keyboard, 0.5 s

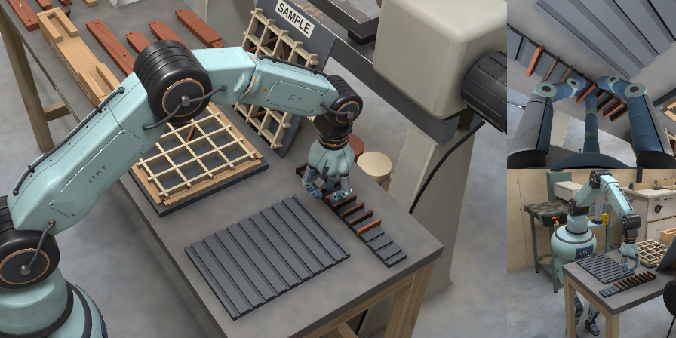R 152 1022 944, 0 100 0, -65 0 76, 21, tips 0 -18 146, 16 9 147, -16 9 147. Base. Camera 1092, 0 71 70, 100 1 0

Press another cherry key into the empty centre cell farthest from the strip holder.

> d74 f11 s45 e7 x1
